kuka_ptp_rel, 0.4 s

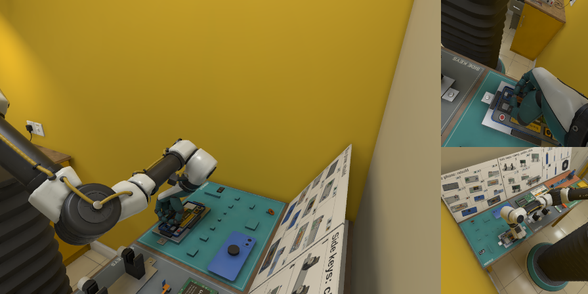R joints 7 43 91 76 -107 -72, 316 -391 19, -28 -9 -96, 6 99 -11, 2, tips 18 34 107, 18 57 108, 6 45 63, -10 43 56, -22 42 51. Torso joints 428. Base. Camera -164 -797 521, 84 40 -37, 44 -90 1

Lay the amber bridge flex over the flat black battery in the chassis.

PTP_REL {A1 -0.16, A2 -0.10, A3 0.24, A4 -0.49, A5 0.01, A6 0.12}
GRIP(0.0)
SET_thumb({thumb_x 0.4, thumb_y 0.6, thumb_z -1.1})
